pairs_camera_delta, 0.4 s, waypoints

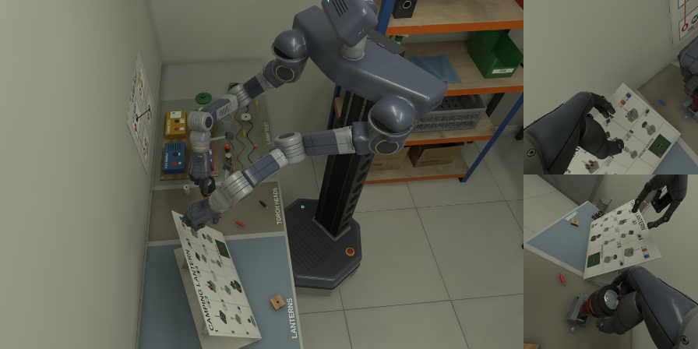R -201 31 1452, 0 59 81, -5 81 -59, 42, tips 15 8 124, 15 86 125, 6 43 74, -10 40 65, -21 40 57. L -181 147 1234, 0 59 80, 100 -3 2, 50, tips 15 -14 124, 24 -79 125, 6 -80 126, -10 -40 66, -21 -39 59. Base. Camera 1379, 0 -59 -81

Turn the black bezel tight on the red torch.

R: position x=-1 y=+0 z=-2 rotation rx=-0.3 ry=-29.2 rz=-40.3 grip=+1 thumb thumb_x=+0 thumb_y=+0 thumb_z=+0 index index_x=+0 index_y=+0 index_z=+0 middle middle_x=+0 middle_y=+0 middle_z=+0 ring ring_x=+0 ring_y=+0 ring_z=+1 little little_x=+0 little_y=+0 little_z=+2 | L: position x=+0 y=+0 z=+0 grip=-1 thumb thumb_x=+0 thumb_y=+0 thumb_z=+0 index index_x=+0 index_y=+0 index_z=+0 middle middle_x=+0 middle_y=+0 middle_z=+0 ring ring_x=+0 ring_y=+0 ring_z=+0 little little_x=+0 little_y=+0 little_z=+0 | base forward=+0 left=+0 turn_left=+0.0
